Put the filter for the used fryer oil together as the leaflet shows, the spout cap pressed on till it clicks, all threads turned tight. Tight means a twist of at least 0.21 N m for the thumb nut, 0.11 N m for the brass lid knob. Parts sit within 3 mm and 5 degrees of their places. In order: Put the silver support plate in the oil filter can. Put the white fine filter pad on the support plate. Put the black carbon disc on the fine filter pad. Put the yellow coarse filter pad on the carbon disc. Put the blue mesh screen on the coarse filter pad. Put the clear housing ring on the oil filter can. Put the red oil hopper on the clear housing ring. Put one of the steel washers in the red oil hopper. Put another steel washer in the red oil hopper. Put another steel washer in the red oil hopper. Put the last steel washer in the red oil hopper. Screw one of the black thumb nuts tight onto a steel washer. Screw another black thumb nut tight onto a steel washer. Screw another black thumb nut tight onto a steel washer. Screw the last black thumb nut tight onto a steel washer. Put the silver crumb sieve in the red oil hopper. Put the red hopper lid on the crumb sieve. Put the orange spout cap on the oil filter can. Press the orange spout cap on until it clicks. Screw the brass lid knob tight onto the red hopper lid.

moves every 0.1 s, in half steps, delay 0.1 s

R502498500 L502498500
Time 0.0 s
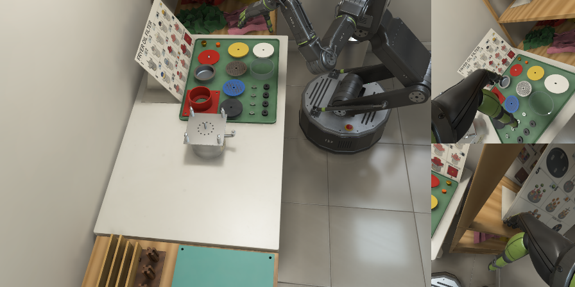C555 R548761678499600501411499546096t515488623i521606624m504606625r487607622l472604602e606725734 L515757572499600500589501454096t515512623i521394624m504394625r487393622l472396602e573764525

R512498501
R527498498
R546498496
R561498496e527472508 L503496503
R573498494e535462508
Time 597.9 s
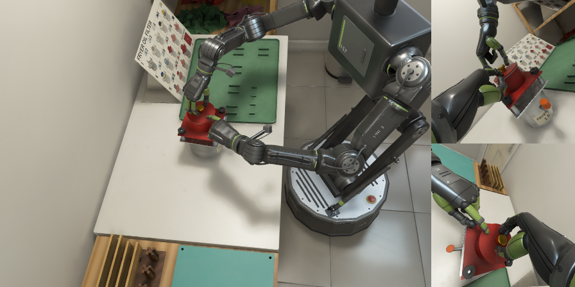C555 R460771481500600500432500427031t514524625i524570626m506570625r490541564l479539558e511751561 L473785461457581540559559444000t533422595i529390621m505460564r490462558l478463555e580771420

R499498504500408500500
R500496502498414500500t500506500i500495500m500496500r500499501
R500496498498446501500
R502496499500480502500t500506500i500494500m500496500
R504498501t500501500i500496500m500495501
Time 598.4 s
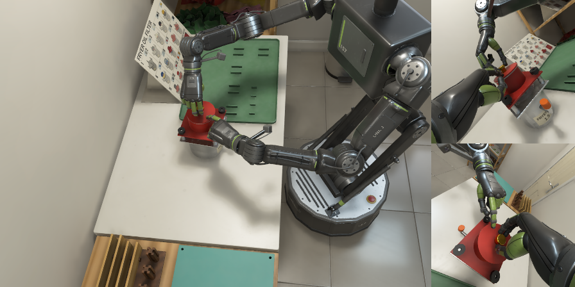C555 R459771481500600500494500400024t515527625i524566626m506567625r490540566l478539560e508745556 L473785461457581540559559444000t533422595i529390621m505460564r490462558l478463555e580770420

R502498500500504500500t501506498i500497499m500499499l501500499
R502500500500518500500t502514496i499494498m500496498r500500497l501500497
R504500501500532500500t502519494i499492497m500495497
R504498501500544500500t502516495i499493498r500500497l501500497
R502498499500550500500t504517496i499492498m500493498r500500497l501500497
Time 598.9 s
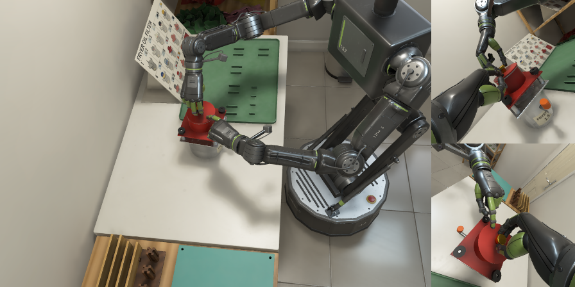C555 R459771481500600500483500401020t513529624i524564625m506565625r490540564l479539558e509747558 L473785461457581540558559444000t533422595i529390621m505460564r490462558l478463555e580771420

R502498499500554500500t506516496i498492498r500500497
R502498499500554500500t508516496m499492497r500500497l500500498
R502498499502552500500t510515496i498494498r500500497l500500498
R502498499502544500500t511513496i498494498m499494497l500500498
R502498499500526500500t512512497i498495498m500495498r500501498l500501498
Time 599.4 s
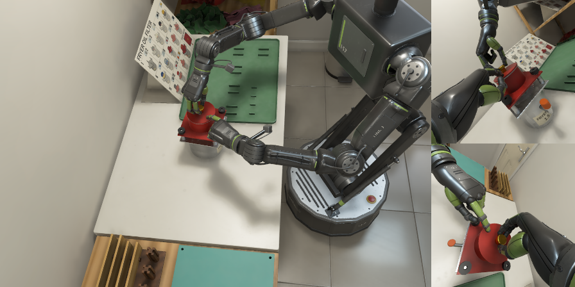C555 R460771481500600500439500421019t509530624i524563625m506565625r491540560l479539554e510750562 L473785461457581540559559444000t533422595i529390621m505460564r490462558l478463555e580770420

Rt513511497m500496499
R505498497500502500500t513512497i498494498r499501499l500501499
Rt513513497i498493498r499501499l500501499 Li500510503
Rt513514497i498492498
Rt509510498i499494499m500497499
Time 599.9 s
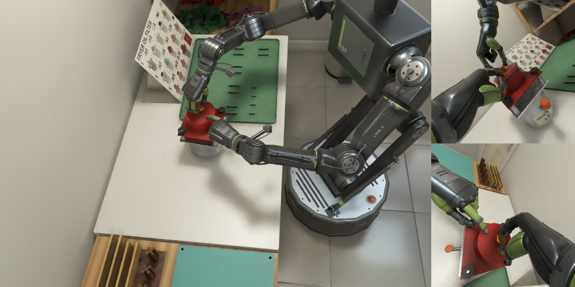C555 R459771481499600500430500429019t510530624i524564625m506564624r490541557l478541552e511751561 L473785461457581540558559444000t533422595i529390621m505460564r490462558l478463555e580771420

Rt503503500i500498500m500499500
Rt500498500i500501500m500501500r500499501l500499501
Rt500496500i500504500m500503500
Rt501496500i500505500m500505500
Rt501497500 Li500509503
R502498500t501497500m500502500
Rt503498500r500500502l501500502
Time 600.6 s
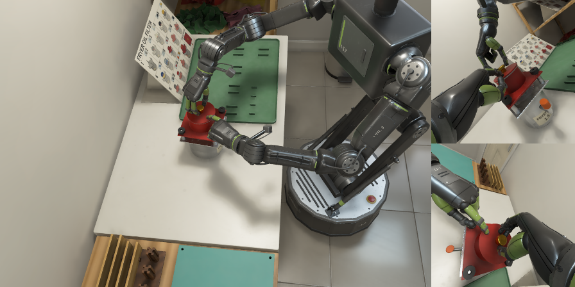C555 R460771481500600500430500429028t509526624i524569626m506569625r490540558l478540552e511751561 L473785461457581540558559444000t533422595i529390621m505460564r490462558l478463555e580771420

Rt504499500r500501505l501499505
Rt504500501m500501501
Rr500499503
Rt502500500r500500502l500500502
Rr500500502l500500502
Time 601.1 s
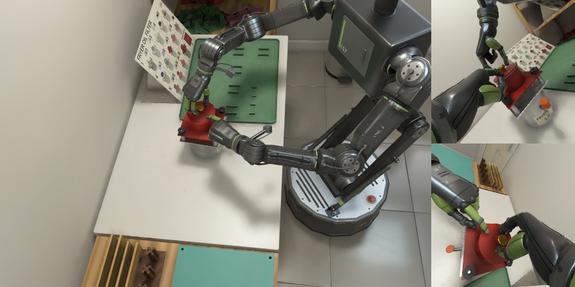C555 R460771481500600500430500429031t514524625i524570626m506570626r490540563l479539557e511751561 L473785461457581540559559444000t533422595i529390621m505460564r490462558l478463555e580771420

R502498500500490500500r500500502 Li500510504
R502498500500456500500r500500502
R501498502500422500500
R499498504500408500500 Li499511503
R500498502498414500500t500504500i500494500m500494500 Li499512503
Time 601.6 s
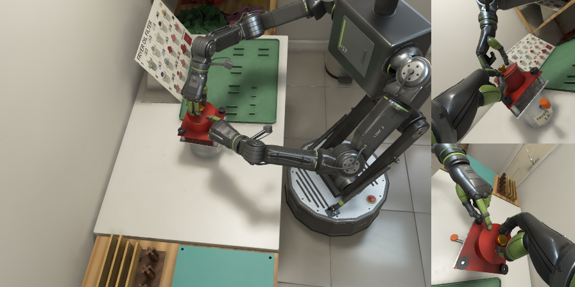C555 R460771481500600501464501407031t515524624i524570626m506570626r490540566l478539559e510749561 L473785461457581540558559444000t533422595i529390622m505460564r490462558l478463555e580771420

R500496498498446501500 Li500511503
Rt500504500i499494499m500494499 Li500509502
Rt500501500m500496499
R503498503500506500500t501509498i499495499m500496498r500500499
R501498502500518500500t502517495i499491498m500492497r500500497l501500498
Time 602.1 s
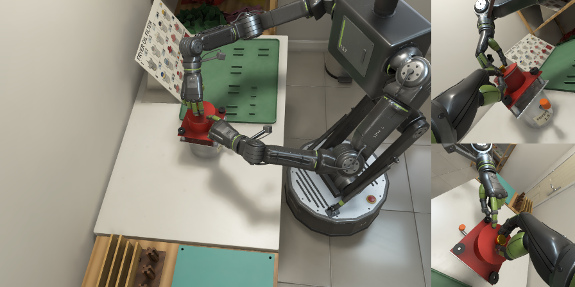C555 R459771481500600500495500400023t515526624i524564625m506564625r490540566l478539559e508745556 L473785461457581540558559444000t533422595i529390621m505460564r490462558l478463555e580771420

R502498500500530500500t502522493i499489497m500490496
R504498501500542500500t502520494r500500497l501501497
R504498501500552500500t504519494r500500497
R502498499500556500500t506518495l501500498
R502498500502554500500t508516496i498493498r500500497l500500498
